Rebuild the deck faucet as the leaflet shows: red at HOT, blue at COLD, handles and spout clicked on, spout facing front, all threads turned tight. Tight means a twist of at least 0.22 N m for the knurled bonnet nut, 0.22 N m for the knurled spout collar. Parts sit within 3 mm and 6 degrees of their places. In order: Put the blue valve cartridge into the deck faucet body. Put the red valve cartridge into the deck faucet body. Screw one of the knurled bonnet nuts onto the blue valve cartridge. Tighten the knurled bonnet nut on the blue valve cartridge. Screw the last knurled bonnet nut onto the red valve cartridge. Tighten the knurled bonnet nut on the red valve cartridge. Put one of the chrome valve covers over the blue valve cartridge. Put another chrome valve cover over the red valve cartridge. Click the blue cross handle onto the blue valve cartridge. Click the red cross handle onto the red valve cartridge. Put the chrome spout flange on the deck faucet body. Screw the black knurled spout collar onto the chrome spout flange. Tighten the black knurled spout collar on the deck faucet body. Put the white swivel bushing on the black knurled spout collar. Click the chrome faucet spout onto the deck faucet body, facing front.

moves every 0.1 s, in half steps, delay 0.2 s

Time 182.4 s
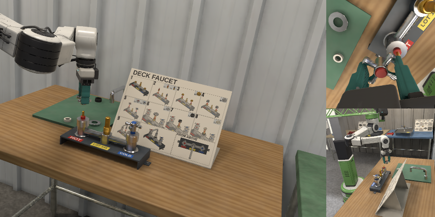C521 R442612534500600501540501408044e428549448

R501514494
hold
R500500500
hold
hold
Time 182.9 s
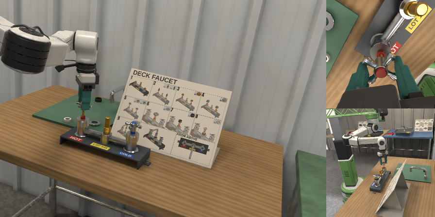C521 R443614527500600500542500409044e424549443

R500502500
R500504500
R500506500
R500508500
R500512500
R498512500
R500512500
